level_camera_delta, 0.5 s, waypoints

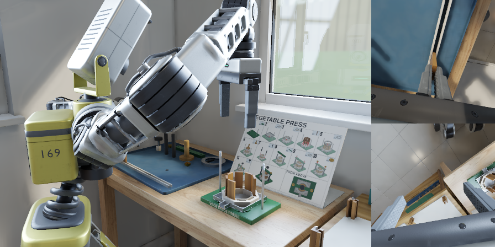R 106 131 640, 0 100 0, -29 0 96, 110. L -308 436 1441, 0 100 0, -76 0 -65, 7. Base. Camera 535, 0 22 98, 100 2 0

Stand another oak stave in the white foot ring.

R500500500 L545463461500492502493 B500500500
